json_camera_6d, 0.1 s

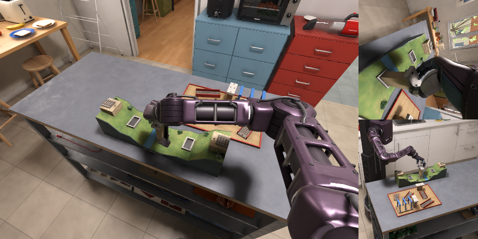R -69 1 610, 21 21 95, -92 -29 27, 29, tips 13 18 105, 20 59 105, 6 59 106, -8 35 47, -18 35 43. Base. Head -12 49. Camera 603, 0 -65 -76
{"arm": {"position": [-0.069, 0.001, 0.610], "rotation": [-0.332, 0.934, -0.129, -0.919, -0.289, 0.270], "gripper": 0.029, "thumb": [0.013, 0.018, 0.105], "index": [0.020, 0.059, 0.105], "middle": [0.006, 0.059, 0.106], "ring": [-0.008, 0.035, 0.047], "little": [-0.018, 0.035, 0.043]}, "base": [0.000, 0.000, 0.000], "head": [-0.215, 0.860]}

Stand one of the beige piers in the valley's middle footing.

{"arm": {"position": [-0.070, 0.005, 0.615], "rotation": [-0.331, 0.935, -0.129, -0.919, -0.288, 0.270], "gripper": 0.014, "thumb": [0.015, 0.039, 0.098], "index": [0.019, 0.048, 0.102], "middle": [0.005, 0.048, 0.101], "ring": [-0.008, 0.035, 0.048], "little": [-0.018, 0.035, 0.043]}, "base": [0.000, 0.000, 0.000], "head": [-0.216, 0.861]}
